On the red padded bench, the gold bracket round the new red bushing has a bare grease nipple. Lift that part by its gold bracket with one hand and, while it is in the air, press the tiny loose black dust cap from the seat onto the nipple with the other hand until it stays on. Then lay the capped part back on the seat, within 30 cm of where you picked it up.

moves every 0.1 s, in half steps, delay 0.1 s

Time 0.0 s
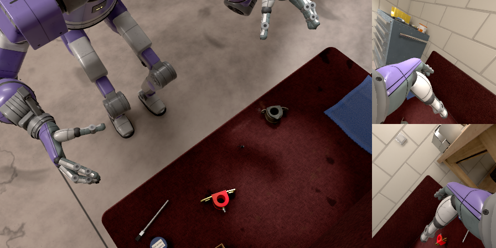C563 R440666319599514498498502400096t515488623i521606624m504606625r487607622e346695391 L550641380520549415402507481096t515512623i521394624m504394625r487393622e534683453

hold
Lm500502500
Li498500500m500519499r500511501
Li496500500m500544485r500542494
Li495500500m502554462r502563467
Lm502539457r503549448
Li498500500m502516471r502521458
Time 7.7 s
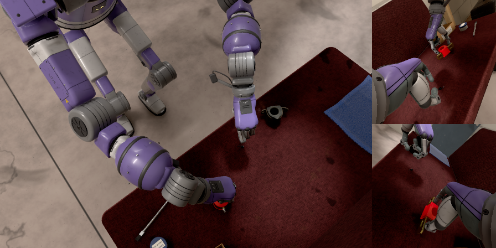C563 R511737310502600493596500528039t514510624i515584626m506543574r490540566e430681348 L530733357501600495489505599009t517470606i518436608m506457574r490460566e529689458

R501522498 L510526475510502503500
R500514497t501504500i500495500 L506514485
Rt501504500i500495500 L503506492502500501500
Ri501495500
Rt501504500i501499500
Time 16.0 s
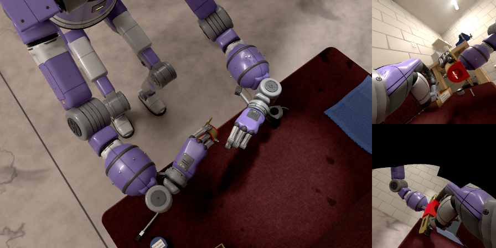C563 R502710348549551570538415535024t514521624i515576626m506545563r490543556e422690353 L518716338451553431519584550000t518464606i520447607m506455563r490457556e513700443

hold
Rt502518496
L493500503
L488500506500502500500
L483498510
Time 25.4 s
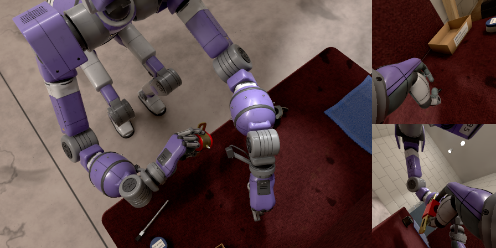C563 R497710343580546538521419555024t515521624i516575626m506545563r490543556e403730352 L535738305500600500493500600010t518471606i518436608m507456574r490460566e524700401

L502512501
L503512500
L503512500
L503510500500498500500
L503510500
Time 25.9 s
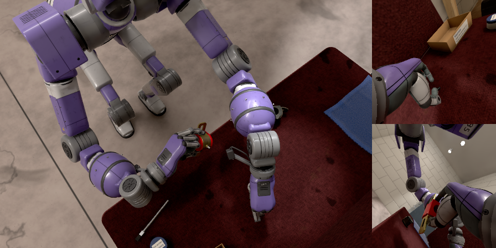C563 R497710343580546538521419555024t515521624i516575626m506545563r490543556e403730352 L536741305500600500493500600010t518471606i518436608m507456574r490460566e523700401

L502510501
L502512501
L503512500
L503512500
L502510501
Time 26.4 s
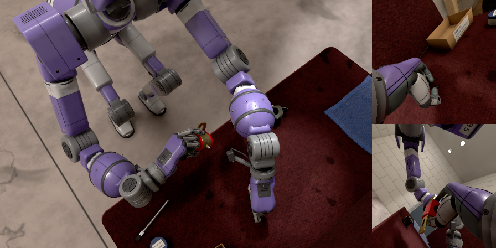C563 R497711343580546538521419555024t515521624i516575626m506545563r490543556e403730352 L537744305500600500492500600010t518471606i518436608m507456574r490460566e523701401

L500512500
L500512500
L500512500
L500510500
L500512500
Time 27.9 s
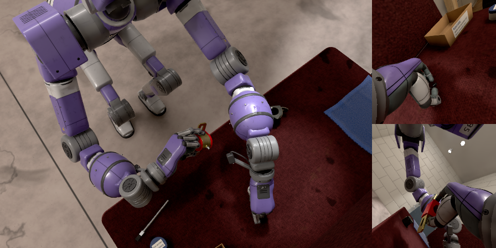C563 R497711343580546538521419555024t517521624i515575625m506545563r490543556e403730352 L537748305500600500492500600010t518471606i518436608m507456574r490460566e522702401

Lt500495500i500505500
Li501505500
Lt500497500i501505500
Li501505500
Lt500498500i500505500
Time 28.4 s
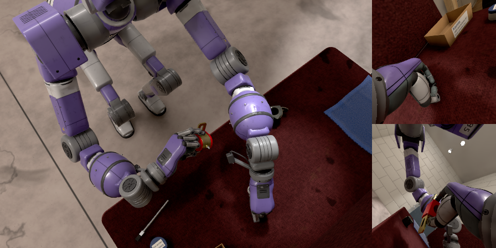C563 R497711343580546538521419555024t516521624i515575625m506545563r490543556e403730352 L537748305500600500492500600001t518466606i519443608m507456574r490460566e522702401

Lt500498500i500505500
Lt500497500i500501500
Lt500499498i500502498
L500502500t500495497i501506496m500500497r500500497
Lt501493495i502509494
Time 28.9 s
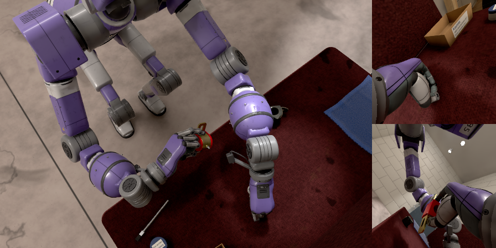C563 R497711343580546538521419555024t516521624i515575625m506545563r490543556e403730352 L537748305500600500492500600000t517464606i519446607m507456573r490460565e522702401

Li501507496m500500497r500500497
Lt501492497i502509496m500500497r500500497
Lm500500497
Li501509495m500500497r500500497
L500500500t501492496m500500497r500499497
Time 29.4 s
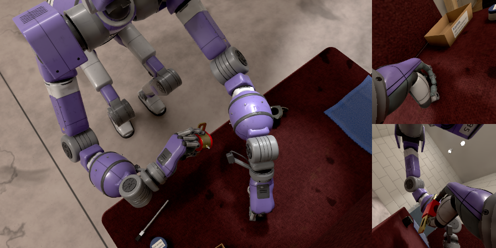C563 R497710343580546538521419555024t516521624i515575625m506545563r490543556e403730352 L537748305500600500492500600000t517464606i522448608m507456568r490460560e522702401

L500494500
L500486500m500500497r500499498
L500476500
L500474500499498502500
R501498498498502499500t499518496i502484497 L500474503501498506500t502492496m500499498r500499499
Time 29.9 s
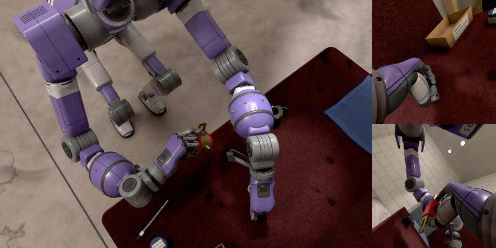C563 R497711343580546538521419555024t516521624i515575625m506545563r490543556e403730352 L537744305500600500492500600000t517464606i521447608m507456564r490458557e523701401

R502498497497504498500 L498474506503496510500
R506498495495504494500 L497472508504494515500
R507498493493506493500 L496472509505492523500
R510496490491508491500 L495474514506490529500
R510496490491510491500 L493476517507488532500
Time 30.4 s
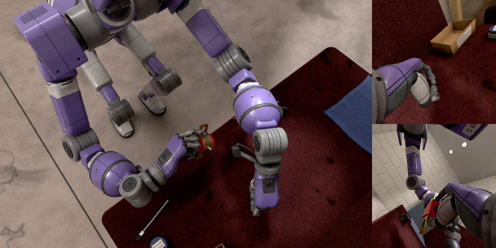C563 R499710341584544531520421558024t514521624i516575625m506545563r490543556e403731353 L535736307483598503486495599000t518464606i521447608m507455562r490457556e524699401

R513496489490510490500 L493476517508488533500
R513496489490510490500 L493474517510486534500
R513494489490510490500 L493474517509486536500
R511496491489510492500 L494476518507488535500
R511496491489510492500 L496478517508488533500
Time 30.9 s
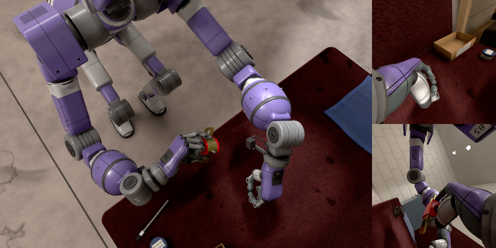C563 R503709338590539519519425563024t514521624i516575625m506545563r490543556e405731354 L532729312453588506478482596000t518464606i521447608m507455562r490457556e526697401

R511496488490510490500 L496478517508488533500
R511496488490510490500 L496478517508488533500
R513496489490510490500 L496478517510488534500t503492496r500499499
R513496489490510490500 L496478517510488534500
R511496491490510490500t502518496 L494478515508490533500
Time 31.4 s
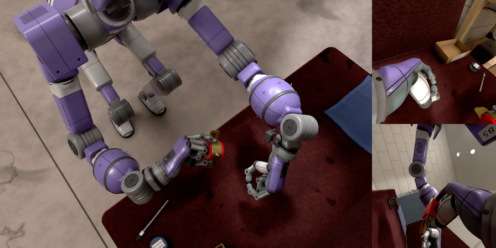C563 R506707334594532508518430569024t514521624i516575625m506545563r490543556e406732356 L530723316428569505475467591000t519464606i521447608m507455562r490457556e527695402

R511496491490510490500 L496478517509490536500
R513496489491510491500 L496478517509490536500
R513496489491510491500 L497480515510490534500
R513496489489512492500 L497480515508490533500
R513494489489512492500e497500500 L495480514508490533500
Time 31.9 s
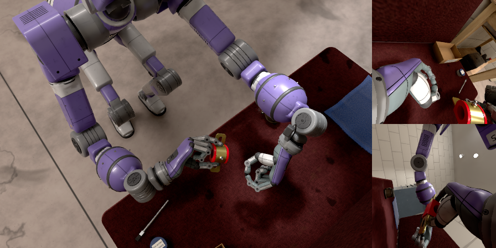C563 R509706331597524495520435573024t515521624i516575625m506545563r490543556e408733358 L528716320409542502479452585000t519464606i521447608m507455562r490456555e528696403

R511494491490510490500e495498497 L496480517510490534500
R510494490490510490500 L495480514510490534500
R511496491491510491500 L497482515508490533500e506518519
R510496493493508493500 L496484512506492529500e511516523
R509498494492506494500e500500497 L497486510505494523500e511512520
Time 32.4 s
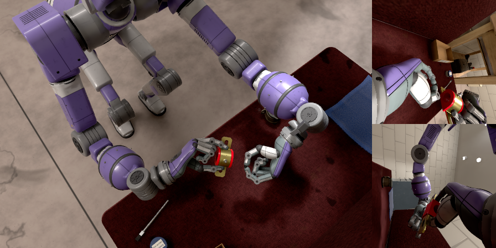C563 R513705328598516485522439577024t515521624i516575625m506545563r490543556e409734359 L527710324401514495487441580000t519464606i521447608m507455562r490456555e529700407

R506498495495506497500e491496491 L495490507504496515500e507506515
R502498497497504498500e491494491 L498494503503498510500e505502511
hold
L500500500
R500500500
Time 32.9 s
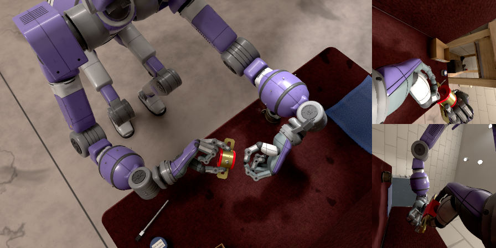C563 R513704327597514482523441578024t515521624i516575625m506545563r490543556e408733358 L526708325400506493491438578000t519464606i521447608m507455562r490456555e530701409

hold
hold
hold
hold
hold
hold
hold
hold
L500500500500498500500
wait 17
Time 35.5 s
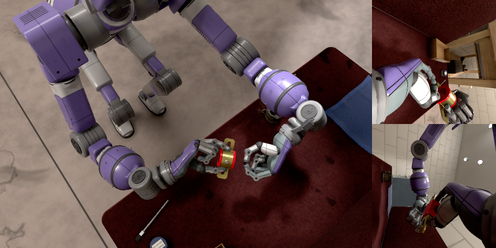C563 R513704327597514482523441578024t515521624i516575625m506545563r490543556e408733358 L526708325400506493490438578000t519464606i521447608m507455562r490456555e530701409

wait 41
Lt503492497i500509494
hold
hold
L498490496t501492496i502507495
L493478490
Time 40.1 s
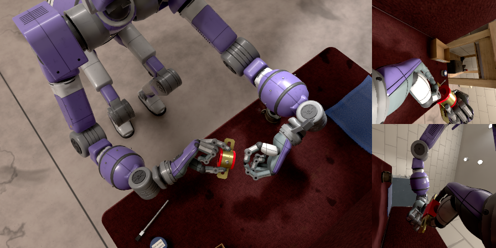C563 R513704327597514482523441578024t515521624i516575625m506545563r490543556e408733358 L526708325400506492490438578000t521464606i519448608m507455562r490456555e530701409

L485462480498500499500
L481448472497500500500t500492496i499509493
L475446473497500500500
L472452478
L464464489i501508495
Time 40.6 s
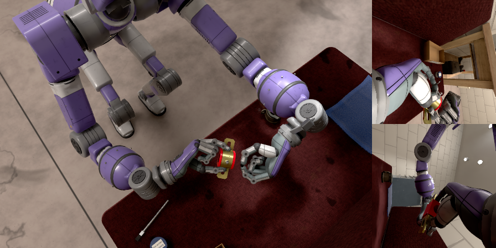C563 R513704327597514482523441578024t515521624i516575625m506545563r490543556e408733358 L521697319400506492490439579000t521464606i519447608m507455562r490456555e529697404

L460478501
L464492509
L473502510e500522517
L485508511e508514520
L497512510e508508516
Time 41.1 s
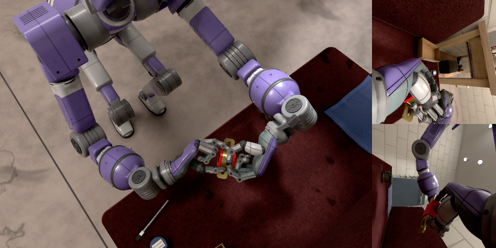C563 R513704327597514482522441578024t515521624i516575625m506545563r490543556e408733358 L512693319400506492490439579000t521464606i519447608m507455562r490456555e528702407

L503512507e503506510
L506512502e502502504
L506508499
L507506497
L504504501
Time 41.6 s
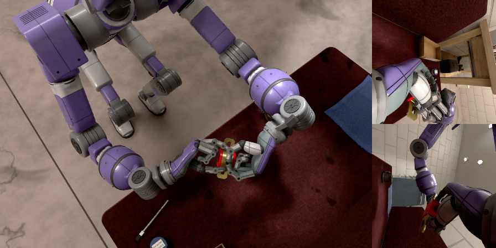C563 R513704327597514482523441578024t516521624i516575625m506545563r490543556e408733358 L513696320400506493490439579000t521464606i519447608m507455562r490456555e529702408

L502504504
L501502506
L499502504
hold
L496502499t499492496
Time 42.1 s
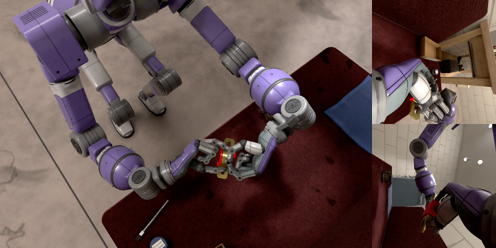C563 R513705327597514482522441578024t516521624i516575625m506545563r490543556e408733358 L514697321400506492490439579000t521464606i519447608m507455562r490456555e529703409

L497502498
L500504497
L503502500
L503502502
L502500504
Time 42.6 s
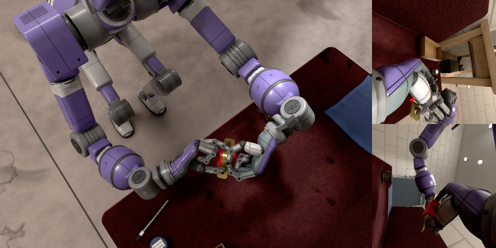C563 R513705327597514482523441578024t516521624i516575625m506545563r490543556e408733358 L514697321400506492490439579000t520464606i519447608m507455562r490456555e529703409

L499500504
L498500503
L497502500
hold
L500504500
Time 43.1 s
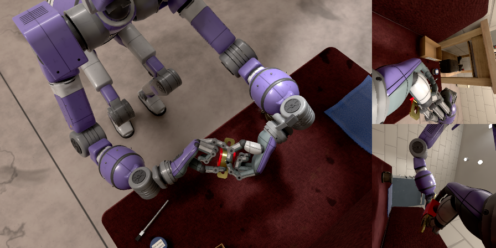C563 R513705327597514482522441578024t516521624i516575625m506545563r490543556e408733358 L513697321400506492490439579000t520464606i519447608m507455562r490456555e529703410

hold
Rt499519496
hold
Lt498492496i502508494
Rt498522494i501481496 Lt498490495i502510493
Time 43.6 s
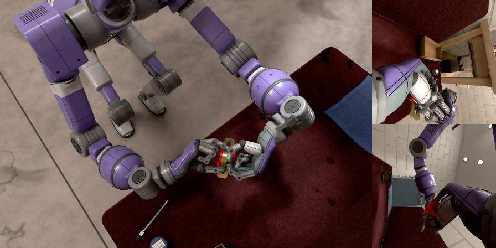C563 R513705327597514482523441578024t517521624i516575625m506545563r490543556e408733358 L514697321400506492490439579000t520464606i519447608m507455562r490456555e529703410

Rt499525493i502478495 L500502503t499489494i503511492
Rt499526493i502477495 L501502506
Ri502477494
L498504503t500489494i503512491
L496506502500500500500
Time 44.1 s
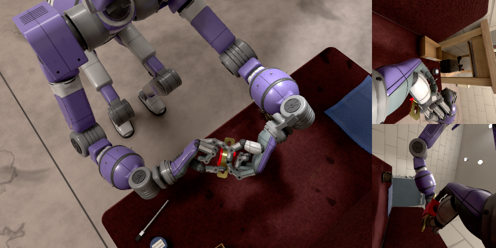C563 R513705327597514482522441578023t517522624i517576625m506545563r490543556e408733358 L514697322400506493490440579000t519464606i519447608m507455562r490456555e529704410

L497508500
L502510501
L503510502500500500500
L504508505
Rt497525493
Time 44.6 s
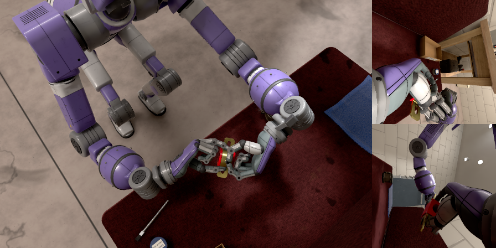C563 R513705328597514482522441578024t518522624i517575625m506545563r490543556e408733358 L514698322400506493490440580000t519464606i519447608m507455562r490456555e529704410

L500506507
hold
L498508506
L498508503
L499508502
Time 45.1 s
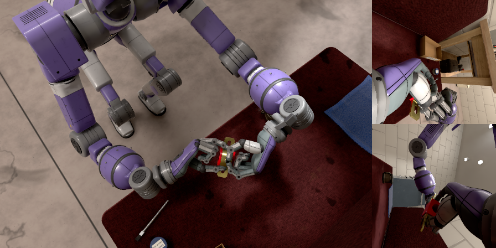C563 R513705328597514483522441578024t518522624i517575625m506545563r490543556e408733358 L513698322400506493490440580000t519464606i519447608m507455562r490456555e529705411

L500508500
L500508503
L502508504
hold
hold
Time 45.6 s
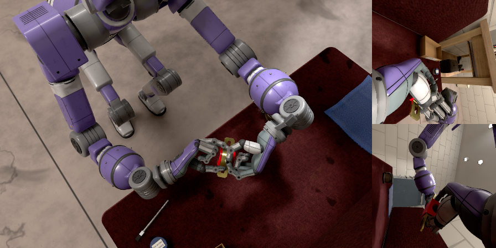C563 R513705328597514483522441578024t518522624i517575625m506545563r490543556e408733358 L514698322400506493490440580000t519464606i519447608m507455562r490456555e529704410

Rt495525492
hold
Rt495524493 L500506503t499489495
Rt495522494i501479495 L499504502t498490495i502511492
L500500500
Rt496521495i501480496 L501496496
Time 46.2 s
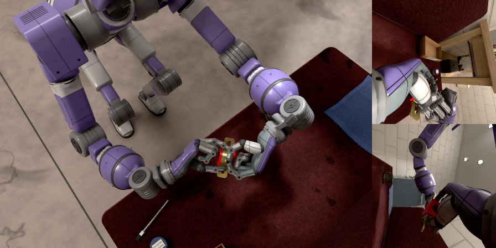C563 R513705327597514482523441578024t516521624i517575625m506545563r490543556e408733358 L514698322400506493490440580000t519464606i520447608m507455562r490456555e529704410

Ri501481496 L499496494t498491496i501510493
Rt498521495i501482496 L497494493
Rt498521495 L499494494t499492496
hold
L500498497
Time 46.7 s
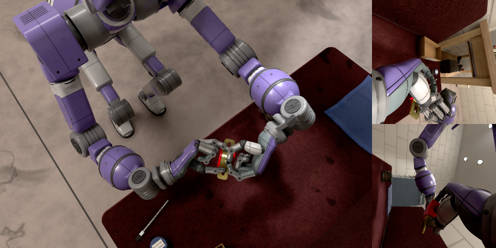C563 R513704327597513482523441578024t514520624i516574625m506545563r490543556e408733358 L514696321400506493490440579000t517464606i520447608m507455562r490456555e529703409

hold
hold
hold
hold
Rt501520495i502484497 L498498499
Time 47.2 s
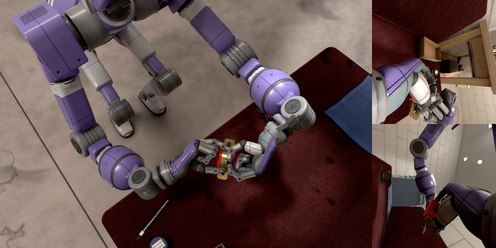C563 R513704327597514482523441578024t514520624i516574625m506545563r490543556e408733358 L514696320400506493490440579000t517464606i520447608m507455562r490456555e529702409

L500496497
L499494494
L499492494
L499490494
L502490494
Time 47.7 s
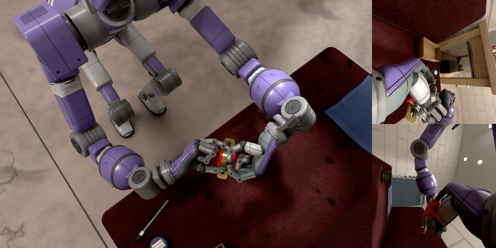C563 R513704327597514482522441578024t514521624i516575625m506545563r490543556e408733358 L513695319400506492490440579000t517464606i520447608m507455562r490456555e529701407

L502492494
L501492496
hold
L498498499
hold
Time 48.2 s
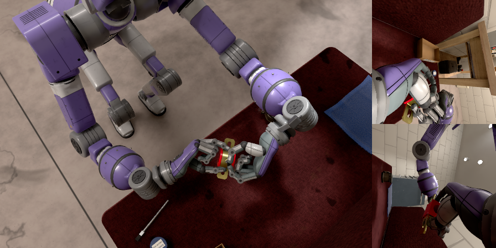C563 R513704327597514482522441578024t514521624i516575625m506545563r490543556e408733358 L514693318400506492490440579000t517464606i520447608m507455562r490456555e529700406

Rt502520495i501483496
hold
L499498502
L494496505503500500500t502492497
L491496509504500501500
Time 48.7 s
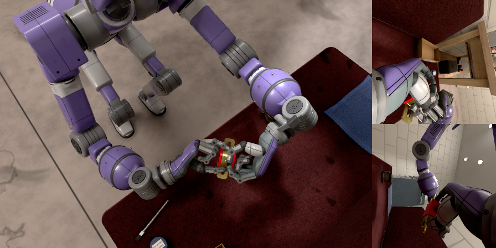C563 R513704327597514482523441578024t514521624i516575625m506545563r490543556e408733358 L513693319400506492490439579000t517464606i520447608m507455562r490456555e529700407

L491500509504500501500
L494504508
L496510509
L499512509502500501500
L501512506
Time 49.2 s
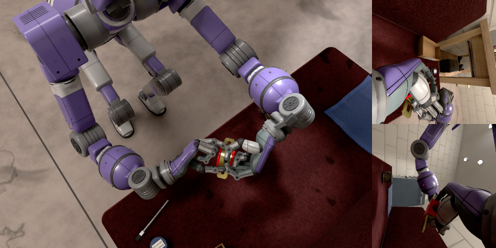C563 R513705327597514482522441578024t515521624i516576625m506545563r490543556e407733358 L512694321400506493490438578000t518464606i520447608m507455562r490456555e529702408

L502510501
L504508498
L505506496
L506506495
hold
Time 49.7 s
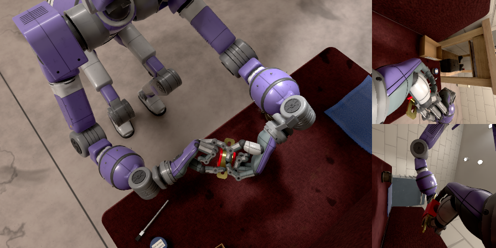C563 R513704327597514482523441578024t515521624i516576625m506545563r490543556e408733358 L513696320400506493491437577000t518464606i520447608m507455562r490456555e529702408

L503504500
hold
hold
hold
hold
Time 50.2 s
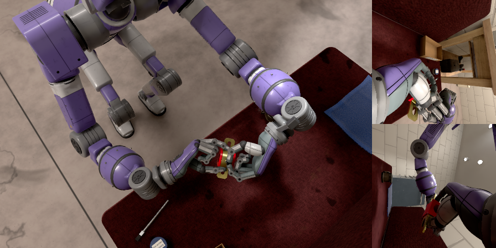C563 R513704327597514482522441578024t515521624i516576625m506545563r490543556e408733358 L514696320400506493491437577000t518464606i520447608m507455562r490456555e529702408

hold
hold
hold
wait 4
Rt502519496
hold
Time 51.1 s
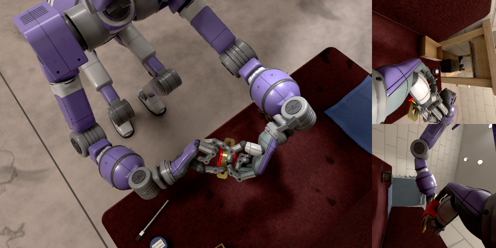C563 R513704327597514482523441578024t515521624i516576625m506545563r490543556e408733358 L514696320400506493491437577000t518464606i520447608m507455562r490456555e529702408

hold
hold
hold
hold
hold
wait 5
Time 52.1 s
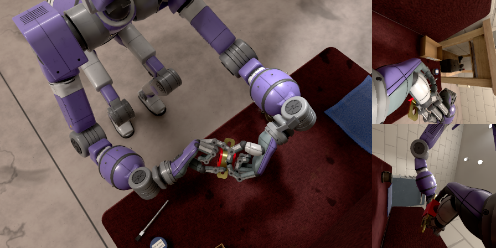C563 R513704327597514482523441578024t516521624i516575625m506545563r490543556e408733358 L514696320400506493491437577000t518464606i520447608m507455562r490456555e529702408

hold
hold
hold
hold
hold
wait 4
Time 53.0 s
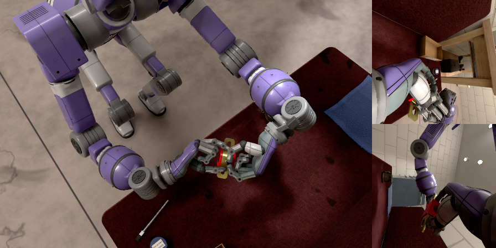C563 R513704327597514482523441578024t516521624i516575625m506545563r490543556e408733358 L514696320400506493491437577000t518464606i520447608m507455562r490456555e529702408

hold
Rt500520495
hold
hold
hold
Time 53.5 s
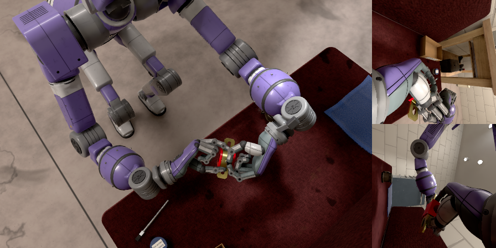C563 R513704327597514482523441578024t515521624i516576625m506545563r490543556e408733358 L514696320400506493491437577000t518464606i520447608m507455562r490456555e529702408

hold
hold
hold
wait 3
L500502503
hold
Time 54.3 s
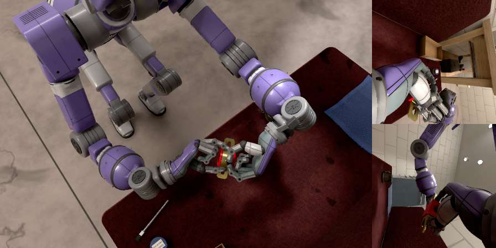C563 R513705327597514482522441578024t515521624i516576625m506545563r490543556e408733358 L514696320400506493491437577000t518464606i520447608m507455562r490456555e529702408

L499502504
hold
L498502503
L497504500
hold
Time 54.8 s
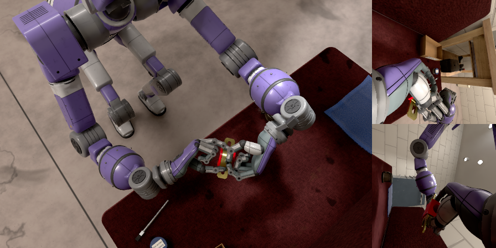C563 R513705327597514482523441578024t515521624i516576625m506545563r490543556e408733358 L513697321400506493491437577000t518464606i520447608m507455562r490456555e529703409

L501504498
L503502500
L504502501
L502500504
L499500504
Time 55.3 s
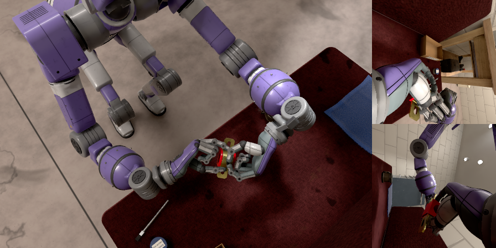C563 R513705327597514482522441578024t516521624i516576625m506545563r490543556e408733358 L514697321400506493491437577000t518464606i520447608m507455562r490456555e529702409

L498502503
hold
hold
hold
L500504500
hold
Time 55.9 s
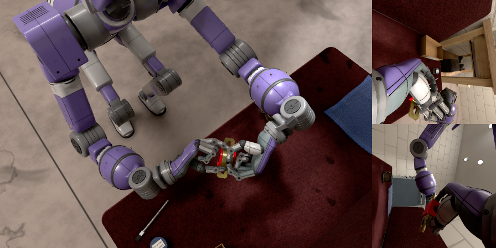C563 R513705327597514482522441578024t516521624i516576625m506545563r490543556e408733358 L513697321400506493491437577000t518464606i520447608m507455562r490456555e529703409

hold
hold
L500502503
hold
L500504503
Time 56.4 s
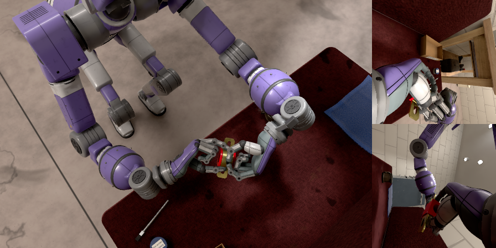C563 R513705327597514482522441578024t516521624i516576625m506545563r490543556e408733358 L514698321400506493491437577000t519464606i520447608m507455562r490456555e529703409

L499502502
L501500498
L503502500
L500504503
hold
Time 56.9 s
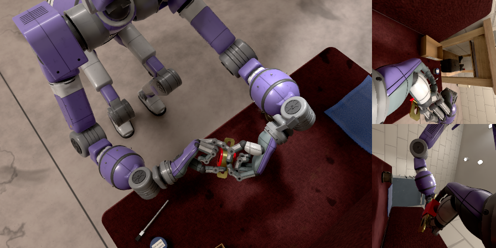C563 R513705327597514482522441578024t516521624i516576625m506545563r490543556e408733358 L514698321400506493491437577000t519464606i520447608m507455562r490456555e529703409

L500504503
L500506503
hold
L500506503
L499506504
